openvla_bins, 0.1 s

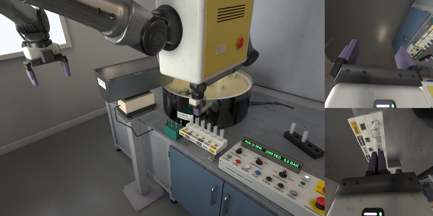R 209 28 1248, 6 88 48, 75 -35 55, 4. L -376 -107 704, 6 87 48, 72 -37 59, 94. Base. Camera 858, -6 -87 -48

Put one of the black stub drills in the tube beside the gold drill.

128 133 131 128 128 128 1 128 128 128 128 128 128 255 128 128 128
